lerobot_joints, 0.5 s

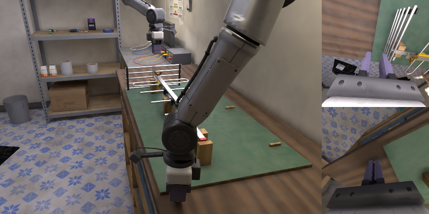R joints -2 64 -115 76 -61 -28 -2, -117 -534 31, 0 0 -100, 33 94 0, 3. L joints -45 58 -33 136 7 -68 58, 56 293 198, 0 0 -100, -4 -100 0, 24. Torso joints 671. Base. Camera -277 -950 463, 25 87 -41, 96 -28 0
{"right_j1.pos": -1.6, "right_j2.pos": 64.1, "right_j3.pos": -114.9, "right_j4.pos": 75.9, "right_j5.pos": -60.7, "right_j6.pos": -27.6, "right_j7.pos": -1.6, "right_grip.pos": 3, "left_j1.pos": -44.8, "left_j2.pos": 58.0, "left_j3.pos": -32.9, "left_j4.pos": 135.9, "left_j5.pos": 7.3, "left_j6.pos": -68.3, "left_j7.pos": 58.3, "left_grip.pos": 26, "t1.pos": 671.1, "forward.pos": 0.0, "left.pos": 0.0, "turn_left.pos": 0.0}

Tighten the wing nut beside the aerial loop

{"right_j1.pos": 6.7, "right_j2.pos": 72.4, "right_j3.pos": -118.3, "right_j4.pos": 100.4, "right_j5.pos": -37.3, "right_j6.pos": -34.9, "right_j7.pos": -30.0, "right_grip.pos": 1, "left_j1.pos": -37.3, "left_j2.pos": 41.8, "left_j3.pos": -47.0, "left_j4.pos": 133.9, "left_j5.pos": -4.9, "left_j6.pos": -80.4, "left_j7.pos": 45.2, "left_grip.pos": 26, "t1.pos": 671.0, "forward.pos": 0.1, "left.pos": -0.2, "turn_left.pos": 0.0}
